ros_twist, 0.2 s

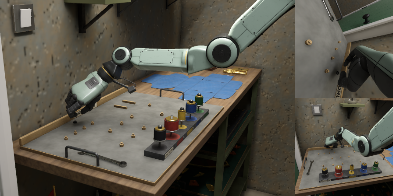R 759 324 50, 56 -2 -83, 3 100 0, 10, tips 22 35 129, 24 77 131, 8 53 90, -14 48 79. Base. Camera -164 1154 514, 57 -76 -31, -80 -60 1

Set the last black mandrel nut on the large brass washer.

twist: {linear: {x: 0.061, y: 0.002, z: -0.050}, angular: {x: 0.00, y: 0.00, z: 0.00}}
gripper: {position: 0.010}
thumb: {thumb_x: 0.000, thumb_y: 0.000, thumb_z: 0.000}
index: {index_x: 0.000, index_y: 0.000, index_z: 0.000}
middle: {middle_x: 0.000, middle_y: 0.000, middle_z: 0.000}
ring: {ring_x: 0.000, ring_y: 0.000, ring_z: 0.000}
cmd_vel: {linear: {x: 0.000, y: 0.000}, angular: {z: 0.00}}
